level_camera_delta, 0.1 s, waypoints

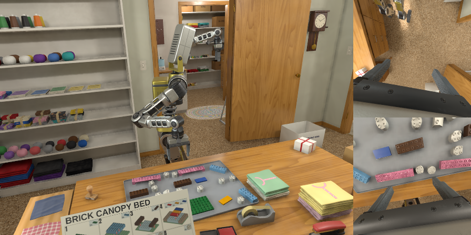R -18 666 1154, 0 100 0, -95 0 -30, 102. L 326 228 1939, 0 100 0, -1 0 100, 110. Base. Camera 795, -2 35 94, 100 4 0

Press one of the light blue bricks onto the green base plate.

R493565523499499498488 B500500500
